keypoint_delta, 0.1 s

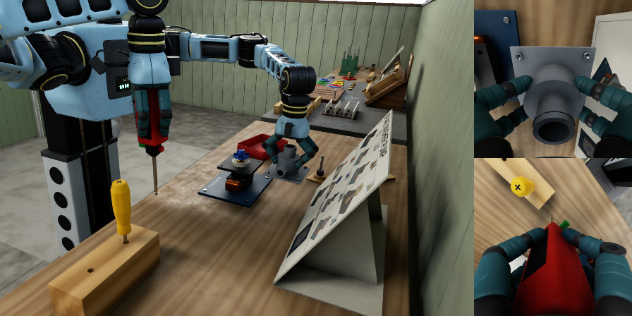R -144 204 605, 1 100 3, -35 -2 94, 17, tips 19 -16 129, 19 17 130, -19 18 130, -19 -17 130. L 152 372 850, -1 100 1, 91 1 -41, 40, tips 19 28 114, 19 -28 115, -19 -29 116, -19 30 116. Base. Camera 1326, 2 39 92, 100 -5 0

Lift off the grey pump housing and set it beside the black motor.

R500499500494500515505500487t499528483i502458469m500457469r500543468 L504542499489500504516502492t500488495i500518491m500520490r500479490 B500500500
